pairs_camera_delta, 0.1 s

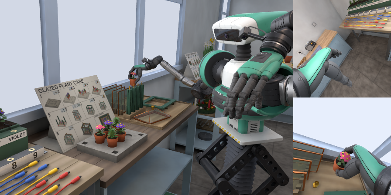R -91 -121 1801, -42 87 27, -67 -50 55, 42, tips 15 16 124, 24 73 125, 6 72 125, -10 43 56, -22 42 51. L 230 24 629, -4 97 26, 81 -12 57, 96, tips 15 12 123, 21 -106 124, 4 -106 125, -13 -107 122, -28 -104 102. Base. Camera 550, 5 -96 -26

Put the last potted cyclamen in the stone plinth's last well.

R: position x=-15 y=-11 z=-58 rotation rx=+0.3 ry=-5.3 rz=-1.5 grip=-15 thumb thumb_x=+2 thumb_y=+16 thumb_z=-2 index index_x=-1 index_y=-9 index_z=-2 middle middle_x=+0 middle_y=-6 middle_z=-2 ring ring_x=+0 ring_y=-1 ring_z=+0 little little_x=+0 little_y=+0 little_z=+0 | L: position x=+0 y=+0 z=+0 | base forward=+0 left=+0 turn_left=+0.0
